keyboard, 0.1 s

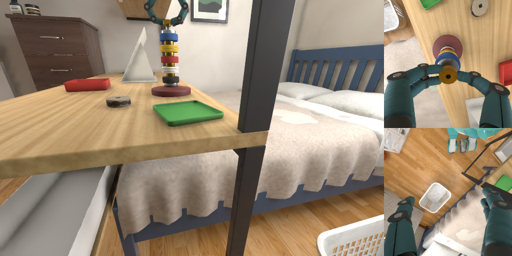R 270 -256 20, 0 100 0, -83 0 56, 126, tips 0 -75 146, 12 74 147, -12 74 147. L -74 -103 575, -1 100 -1, -100 -1 6, 23, tips 0 23 129, 12 -17 130, -12 -18 130. Base. Head 34 23. Camera 107, 0 39 92, 100 0 0

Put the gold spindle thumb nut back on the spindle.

L> f2 e2 x15
